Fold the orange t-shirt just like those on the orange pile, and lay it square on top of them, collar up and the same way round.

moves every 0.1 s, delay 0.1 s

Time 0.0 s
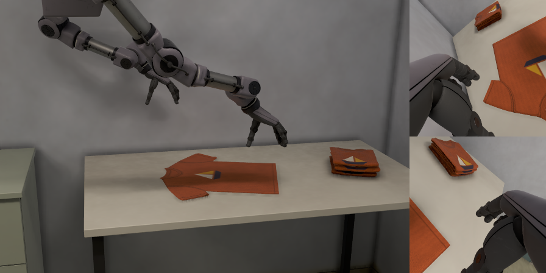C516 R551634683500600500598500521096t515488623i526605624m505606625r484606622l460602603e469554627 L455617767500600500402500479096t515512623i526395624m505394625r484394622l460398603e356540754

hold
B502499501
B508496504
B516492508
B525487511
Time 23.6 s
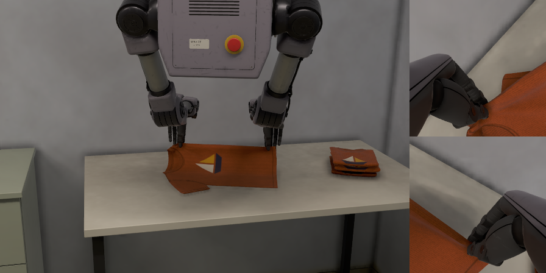C516 R562659751500600503509497600000t515537625i521549625m505551626r489547622l472548609e548598647 L475659759500600503491503400000t515463625i521449626m505449626r489453622l472451610e469600653

hold
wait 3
R501494502 L500494502
R501488503 L500488503
R500483505501500500500 L501483505501500500500
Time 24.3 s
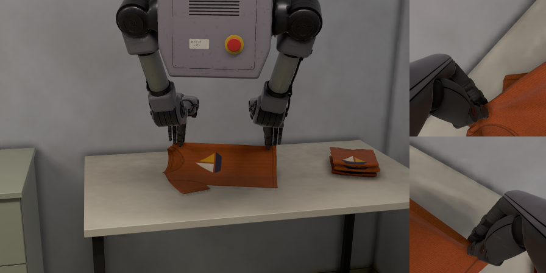C516 R562657751500600503509497600000t515537625i521549625m505551626r489547622l472548609e548597647 L475657759500600503491503400000t515463625i521449626m505449626r489453622l472451610e469600653

R500482505 L501482505
R500480505501500500500 L501480506501500500500
R501478506501500500500 L500478507501500500500
R501477507501500500500 L500477507502501500500
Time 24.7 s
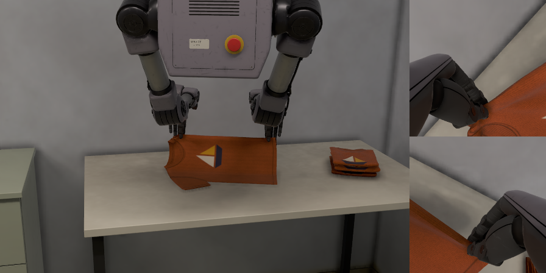C516 R562649753500600505509495599000t515537625i521549625m505551626r489547622l472548609e548597648 L475649762500600505492505400000t515463625i521449626m505449626r489453622l472451610e470599654

R501475508502500500500 L501475507
R500474508 L501474507501500500500
R501473508501500499500 L501473508501500500500
R501472509501500499500 L501473509502500500500
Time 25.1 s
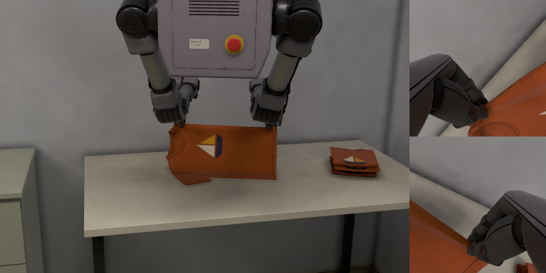C516 R562638757500600507509493599000t515537625i521549625m505551626r489547622l472548609e547595650 L475638764500600507491507401000t515463625i521449626m505449626r489453622l472451610e471598657

R501471509502500500500 L501472509
R501471509 L501471509501500500500
R501472509502500500500 L501471509502500500500
R500471510 L501470510
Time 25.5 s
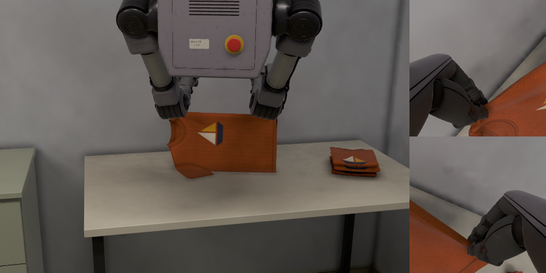C516 R563626760501600509509491599000t515537625i521549625m505551626r489547622l472548609e546593653 L476626768500600509491509401000t515463625i521449626m505449626r489453622l472451610e472595660

R500471510501500500500 L501471510501500499500
R501471510502500500500 L501471510502500499500
R501472510 L500472510502500500500
R501472509502500500500 L501473509
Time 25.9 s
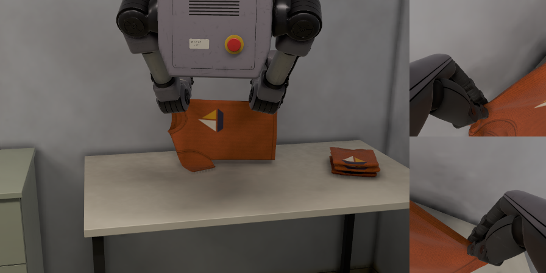C516 R563614765501599512509488599000t515537625i521549625m505551626r489547622l472548609e546589658 L476614773501599512491512401000t515463625i521449626m505449626r489453622l472451610e473592665

R501473510 L501473510502500500500
R501474509501500500500 L501474509
R501475509501500499500 L501475509
R501477509502500499500 L501477509501500500500
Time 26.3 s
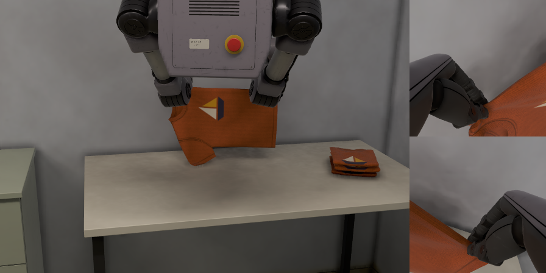C516 R564603769501599514509486599000t514537625i521549625m505551626r489547622l472548609e547585663 L477603776501599514491514401000t515463625i521449626m505449626r489453622l472451610e474588670

R500478509 L500478509502500500500
R501480507501500500500 L500481507
R501481507501500500500 L501482507501500500500
R501484507 L501483507
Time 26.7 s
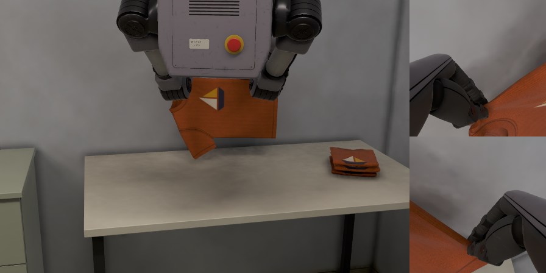C516 R564593772502599516509484598000t514537625i521549625m505551626r489547622l472548609e547581667 L477594780501599516491516402000t515463625i521449626m505449626r489453622l472451610e474583675

R500487505501500500500 L501486506501500500500
R500492503 L500492503
L500498500
R500500500
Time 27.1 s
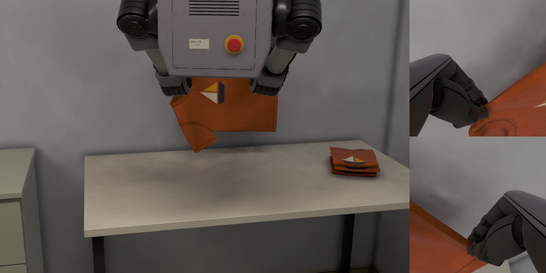C516 R564589774502599517509483598000t514537625i521549625m505551626r489547622l472548609e548578670 L477589782501599517491517402000t515463625i521449626m505449626r489453622l472451610e474580678

hold
hold
hold
hold
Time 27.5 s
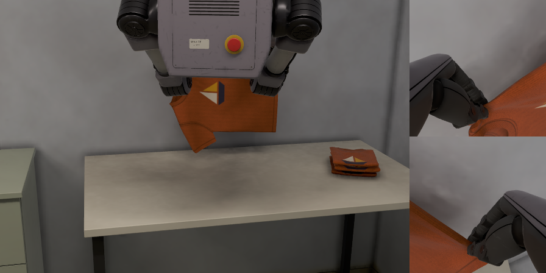C516 R564589774502599517509483598000t514537625i521549625m505551626r489547622l472548609e548578670 L477589782501599517491517402000t515463625i521449626m505449626r489453622l472451610e474580678

hold
hold
hold
hold
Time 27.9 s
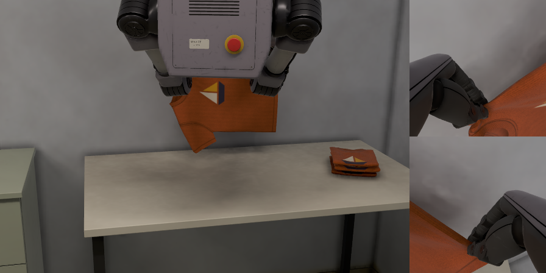C516 R564589774502599517509483598000t514537625i521549625m505551626r489547622l472548609e548578670 L477589782501599517491517402000t515463625i521449626m505449626r489453622l472451610e474580678

hold
hold
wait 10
R501500501 L500500501
R502500503 L501500503 B498500500
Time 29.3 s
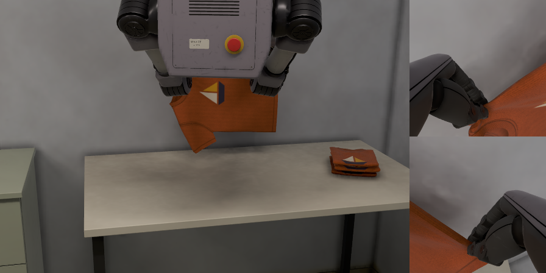C516 R564589774502599517509483598000t514537625i521549625m505551626r489547622l472548609e548578670 L477589782501599517491517402000t515463625i521449626m505449626r489453622l472451610e474580678

R502500505 L502500506 B495500501
R503500506 L503500508500501500500 B492501502
R504500508 L504500509 B490501502
R505500510 L504500511 B488501502
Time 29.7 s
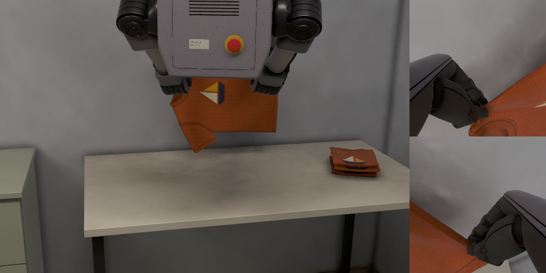C516 R564589774502599517509483598000t514537625i521549625m505551626r489547622l472548609e548577670 L477589782501599517491517402000t515463625i521449626m505449626r489453622l472451610e474579678

R506499512500501500500 L506500513 B487500503
R506499513 L506500515 B486501503
R506500514 L506499516501501500500 B485501503
R506500513501501500500 L506499516 B484501503
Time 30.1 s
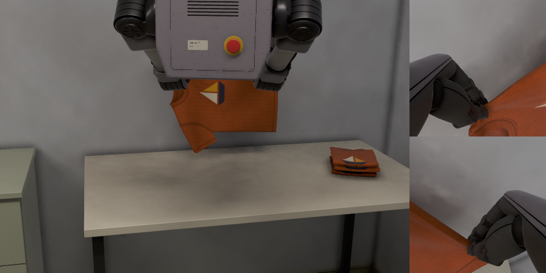C516 R564589774502599517509483598000t514537625i521549625m505551626r489547622l472548609e550573668 L477589782501599517491517402000t515463625i521449626m505449626r489453622l472451610e472574676

R507500514 L506500516 B484501503
R507500514 L506500515 B484501503
R506499513 L506500514500501500500 B486501503
R505499511500501500500 L506499514 B487501503
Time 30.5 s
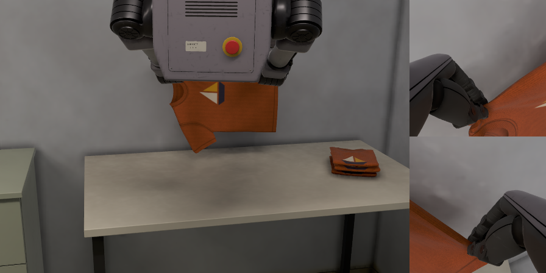C516 R564589774502598517509483598000t514537625i521549625m505551626r489547622l472548609e551568666 L477589782501599517491517402000t515463625i521449626m505449626r489453622l472451610e471568673

R505500510 L505499512 B488501502
R504500509 L503499510 B490500502
R504500507 L503500507 B492500501
R502499505 L502500505 B495500501
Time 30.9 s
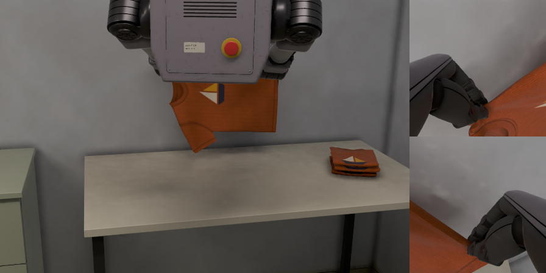C516 R564589774502599517509483598000t514537625i521549625m505551626r489547622l472548609e552563664 L477589782501599517491517402000t515463625i521449626m505449626r489453622l472451610e469562671

L501500503
R500500501
hold
hold
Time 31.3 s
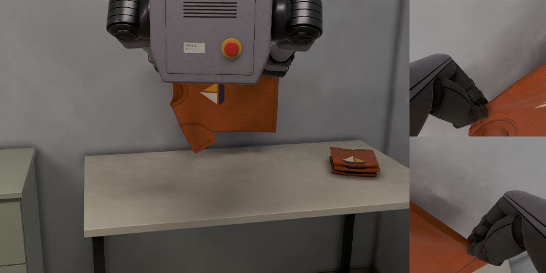C516 R564589774502598517509483598000t514537625i521549625m505551626r489547622l472548609e552561663 L477589782501599517491517402000t515463625i521449626m505449626r489453622l472451610e469560671

hold
hold
hold
R500501500e500497499 Le500497500
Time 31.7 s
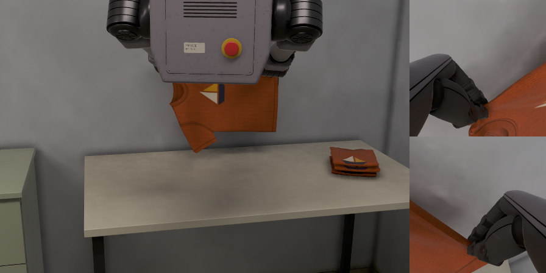C516 R564589774502598517509483598000t514537625i521549625m505551626r489547622l472548609e552561664 L477589782501599517491517402000t515463625i521449626m505449626r489453622l472451610e469560671

Re500494499 L500501500e500494499
Re500491498 Le499491498
Re500490498 Le499489498
Re501487498 Le499487498
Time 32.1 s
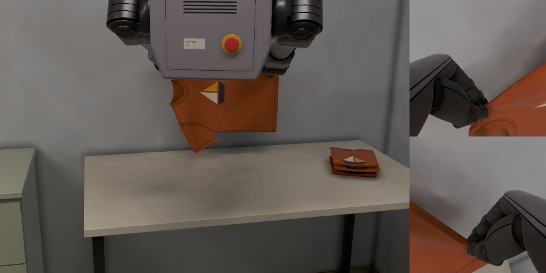C516 R564589774502598517509483598000t514537625i521549625m505551626r489547622l472548609e552559663 L477589782501599517491517402000t515463625i521449626m505449626r489453622l472451610e469558670

Re501485498 Le499485498
Re501484498 Le499484498
Re501483498 Le499483499
Re501484499 L500500500e499483499
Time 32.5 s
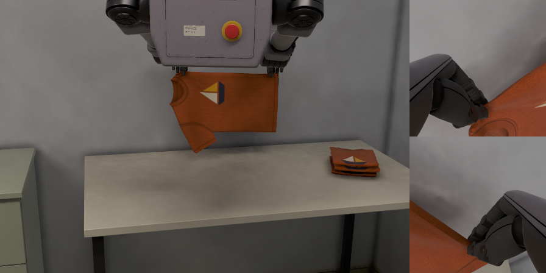C516 R564589774502598517509483598000t514537625i521549625m505551626r489547622l472548609e552553662 L477589782501599517491517402000t515463625i521449626m505449626r489453622l472451610e469552670

R500500500e501485499 Le499485500
Re501487499 Le499487500
Re501490500 L500499500e499489500
Le500493500
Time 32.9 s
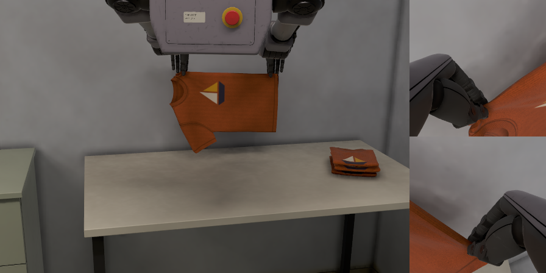C516 R564589774502598517509483598000t514537625i521549625m505551626r489547622l472548609e552546662 L477589782501599517491517402000t515463625i521449626m505449626r489453622l472451610e468545670

hold
hold
hold
R500504498500499500500 L499504498500501500500
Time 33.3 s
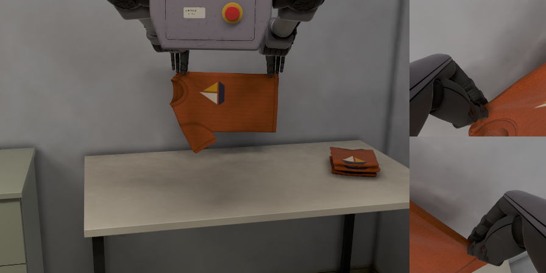C516 R564589774502598517509483598000t514537625i521549625m505551626r489547622l472548609e553545662 L477589782501599517491517402000t515463625i521449626m505449626r489453622l472451610e468543670

R500509495 L499510495500502500500
R499514492500498500500 L499515493500502500500
R499514492500497500500 L499515492500502500500
R499515492500497500500 L498514492500502499500
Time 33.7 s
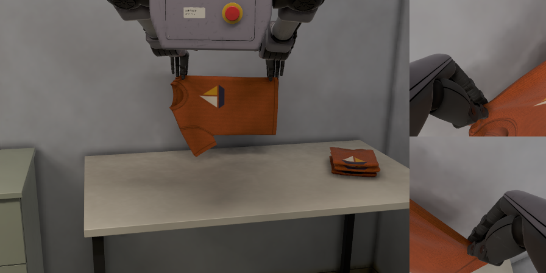C516 R564593772501599517507483598000t514537625i521549625m505551626r489547622l472548609e553548660 L477593780501598517489517402000t515463625i521449626m505449626r489453622l472451610e468546668

R499515491500498500500 L498516490500503499500
R499516489500498500500 L499516489500503500500
R499515488500498500500 L499515488500503500500
R499515486500498500500 L499514487
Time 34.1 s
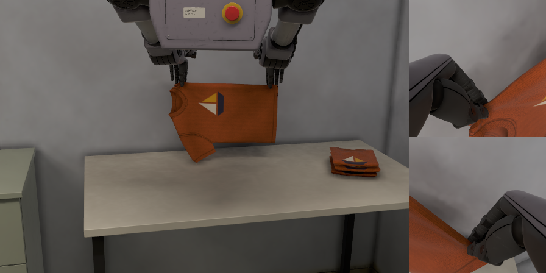C516 R563600768501598517503483598000t514537625i521549625m505551626r489547622l472548609e552553656 L476600776502599517485517403000t515463625i521449626m505449626r489453622l472451610e467552664

R498515484500498500500 L498515485500502500500
R498515483500498500500 L498515483500502500500
R499515482500498500500 L498515481500502500500
R498515480500498500500 L498515479500502500500
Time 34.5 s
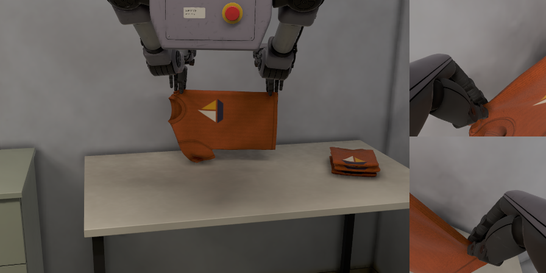C516 R563606761500598517500483598000t514537625i521549625m505551626r489547622l472548609e552561650 L475606769503598517483517403000t515463625i521449626m505449626r489453622l472451610e466560658

R498515478500498500500 L499515479500502500500
R498515477500498500500 L498515478500502500500
R499515477500497500500 L498515476500502500500
R498515476 L498515475500502500500
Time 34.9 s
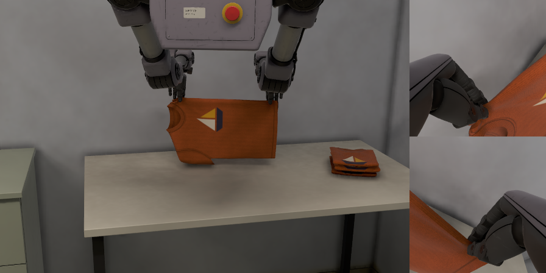C516 R562613752500598518497482598000t514537625i521549625m505551626r489547622l472548609e551569641 L475612760504598517480518404000t515463625i521449626m505449626r489453622l472451610e466568649

R498516475500498500500 L498516475500502500500
R498516475499498500500 L498516476499503500500
R498516475499497500500 L498517475499503500500
R498517476 L498517476500502500500
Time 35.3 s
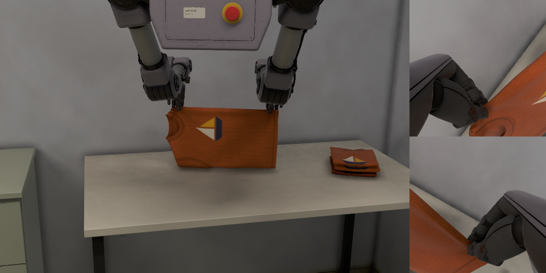C516 R561619741499599517494483598000t514537625i521549625m505551626r489547622l472548609e549576631 L474619749504599517476517404000t515463625i521449626m505449626r489453622l472451610e466576639

R498518476500498500500 L498518475
R498518476 L498518476500501500500
R498518476 L498519477
R498520476500499501500 L497520476500501500500
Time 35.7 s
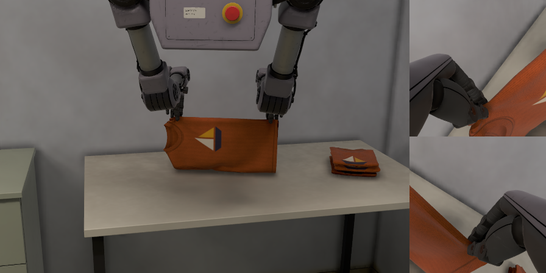C516 R560627731499599517492483598000t514537625i521549625m505551626r489547622l472548609e548581622 L473627739505598517475518405000t515463625i521449626m505449626r489453622l472451610e465581629

R498520476 L498519476500501500500
R499519476500499500500 L498519476
R498519476 L498519476500501500500
R498519477500499500500 L498520476
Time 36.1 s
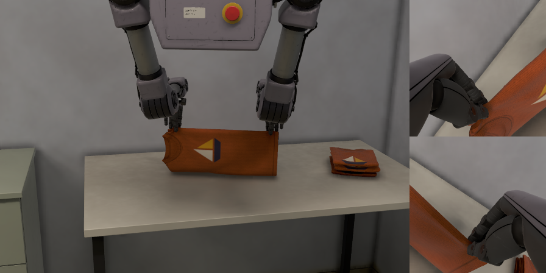C516 R559635721498598517491483598000t514537625i521549625m505551626r489547622l472548609e547585612 L472635729505598517474518405000t515463625i521449626m505449626r489453622l472451610e465584619

R498520476 L498520477500501500500
R498520477500499500500 L498520477
R498519478 L498519477500501500500
R498519478500499500500 L498519477
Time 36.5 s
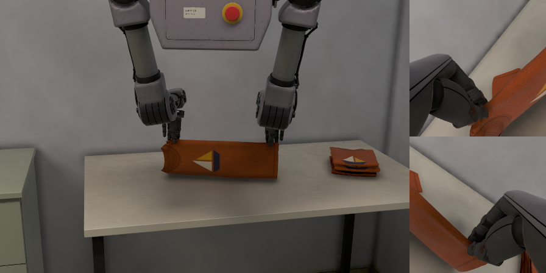C516 R558643711498598517489483598000t514537625i521549625m505551626r489547622l472548609e546587602 L471643719505598517472518406000t515463625i521449626m505449626r489453622l472451610e464587610

R499519477 L498519478500501500500
R499520478 L498519479
R498519479 L498519479
R498519480 L498519480
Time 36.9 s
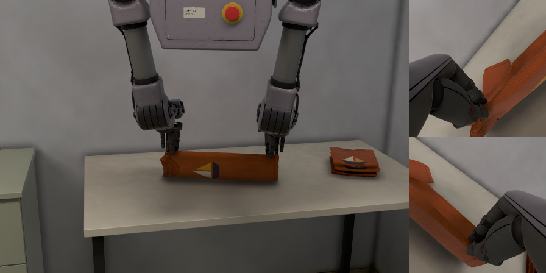C516 R557652701498598517489483598000t514537625i521549625m505551626r489547622l472548609e546588594 L470652709505598517471518406000t515463625i521449626m505449626r489453622l472451610e463588602

R498519480 L498519480
R499519481 L498518481
R499519481 L498519481
R499518482 L499519482
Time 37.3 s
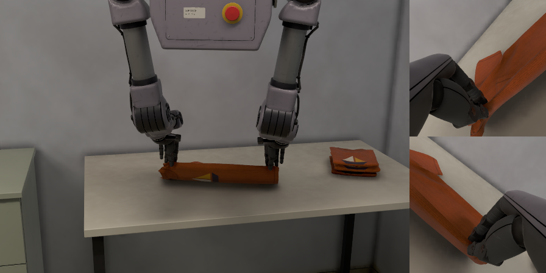C516 R557660693498598517489483598000t514537625i521549625m505551626r489547622l472548609e546588588 L469659701505598517471518406000t515463625i521449626m505449626r489453622l472451610e462588596

R498517482 L499517482
R498516483 L499516483
R499515483 L498516483
R499514483 L498514483
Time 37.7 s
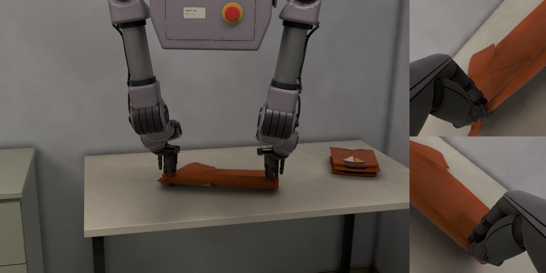C516 R556667685498598517489483598000t514537625i521549625m505551626r489547622l472548609e546588584 L469667693505598517471518406000t515463625i521449626m505449626r489453622l472451610e461588591

R499513484 L499512484
R499513484 L499512484
R499511485 L499512484
R499510486 L499510486
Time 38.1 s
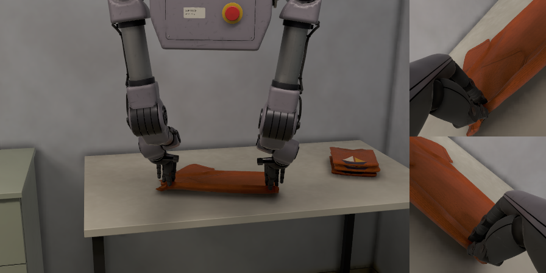C516 R555672679498598517489483598000t514537625i521549625m505551626r489547622l472548609e546588580 L468672687505598517471518406000t515463625i521449626m505449626r489453622l472451610e460588587

R499509486 L499509487
R499508487 L499508488
R499507489 L499508489
R499504493 L499505493
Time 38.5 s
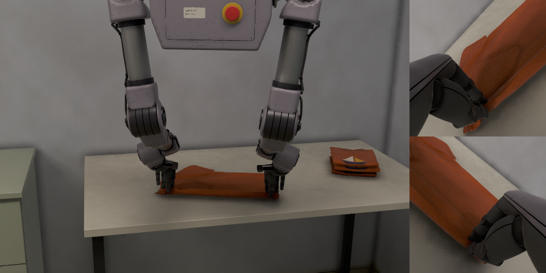C516 R555676673498598517489483598000t514537625i521549625m505551626r489547622l472548609e546588576 L468676681505598517471518406000t515463625i521449626m505449626r489453622l472451610e460588584

R500502498
hold
hold
hold
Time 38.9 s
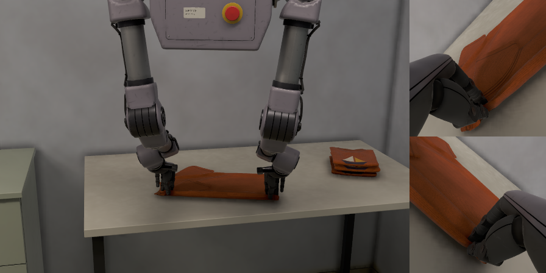C516 R555677672498598517489483598000t514537625i521549625m505551626r489547622l472548609e546588575 L468677680505598517471518406000t515463625i521449626m505449626r489453622l472451610e459588583

Rt504533485i499482492m500490494 Lt504467484m500509495
Rt503522491i499492496m500497497r499506501l499506501 Lt503478490i499510495m500501497r499493501l499496500
Rt501500498i501510501m500514501r499516501l497514501 Lt501501498i501490501m500486501r498482501l496482501
Rt501484500i502523501m500518500r498524500l495522500 Lt500517500i502480500m500482500r498473501l495477500
Rt501480500i502523500m500521499r498517499l496521499 Lt500521501i502481500m500479500r498483499l496483500
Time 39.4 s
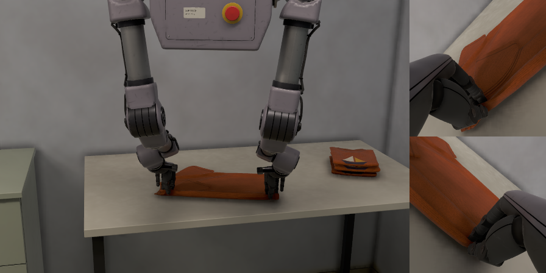C516 R555677672498598517489483598002t515538623i521554626m505557626r488557623l470557610e546588575 L468677680505598517471518406003t515461623i521444626m505442626r488442623l470441611e459588583

Rt500481501r499508499 Lt500518501i501485499m500487499r499493498
Rt500492500i501508499r499506499 Lt500507500i501493499r500496499l499494499
Rt500499500i500502499
hold
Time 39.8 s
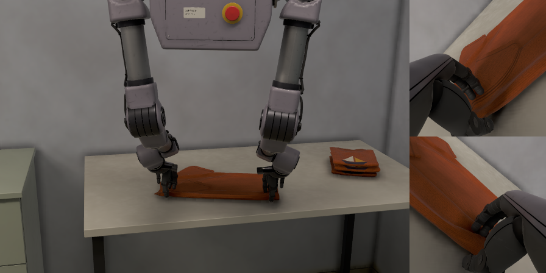C516 R555677672498598517489483598041t515518624i523574626m505574625r487572622l466575609e546588575 L468677680505598517471518406040t515481625i523426625m505426625r487428622l467427610e459588583

hold
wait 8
R500499500 L500499500
R500494500 L500494499499500500500
R500489499499499499500 L500489499
